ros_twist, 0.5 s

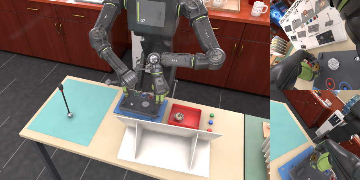R 429 -35 877, -1 -1 -100, -90 -43 1, 17, tips 15 30 124, 24 60 125, 6 63 125, -10 43 56, -22 42 51. L 429 142 877, 0 0 -100, -82 -58 0, 17, tips 15 -30 125, 25 -62 126, 6 -62 125, -10 -43 56, -22 -42 51. Base. Camera 1280 328 1789, -68 -25 -69, -32 95 -2

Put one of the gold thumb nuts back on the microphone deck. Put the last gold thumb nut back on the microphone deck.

right_twist: {linear: {x: 0.000, y: -0.001, z: -0.009}, angular: {x: 0.00, y: 0.00, z: 0.00}}
right_gripper: {position: 0.002}
right_thumb: {thumb_x: 0.000, thumb_y: 0.000, thumb_z: 0.000}
right_index: {index_x: 0.000, index_y: 0.000, index_z: 0.000}
right_middle: {middle_x: 0.000, middle_y: 0.000, middle_z: 0.000}
right_ring: {ring_x: 0.000, ring_y: 0.000, ring_z: 0.000}
right_little: {little_x: 0.000, little_y: 0.000, little_z: 0.000}
left_twist: {linear: {x: -0.002, y: 0.000, z: -0.007}, angular: {x: 0.00, y: 0.00, z: 0.00}}
left_gripper: {position: 0.002}
left_thumb: {thumb_x: 0.000, thumb_y: 0.000, thumb_z: 0.000}
left_index: {index_x: 0.000, index_y: 0.000, index_z: 0.000}
left_middle: {middle_x: 0.000, middle_y: 0.000, middle_z: 0.000}
left_ring: {ring_x: 0.000, ring_y: 0.000, ring_z: 0.000}
left_little: {little_x: 0.000, little_y: 0.000, little_z: 0.000}
cmd_vel: {linear: {x: 0.000, y: 0.000}, angular: {z: 0.000}}
